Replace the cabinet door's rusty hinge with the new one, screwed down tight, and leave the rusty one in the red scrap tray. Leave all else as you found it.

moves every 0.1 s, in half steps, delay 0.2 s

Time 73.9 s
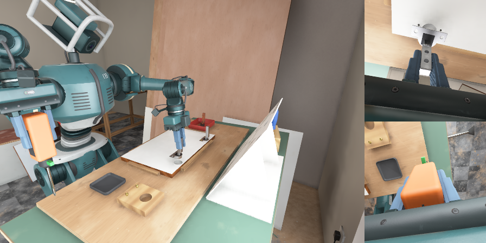C519 R416547352511599494449500414042e348521325 L498584417512599492552500585017e504536495

L502536501499502497500
L502536501
L500528500500500500500
L503520499504500506500
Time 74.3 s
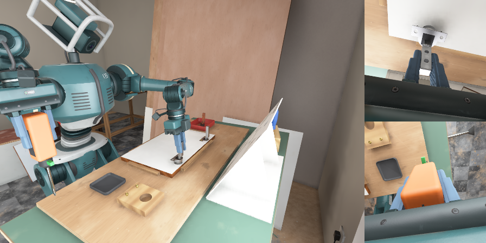C519 R416547352511599493449500414042e348521325 L499590417514599492553500585017e503539495

L504516497505500509500
L503508499
L500504500
L500504500500500500500
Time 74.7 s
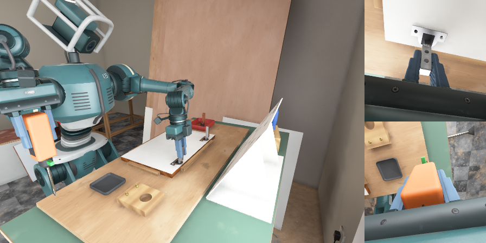C519 R416547352511599493449500414042e348521325 L499593417509599495553500585017e503541494

hold
hold
L500504500498500499525
hold
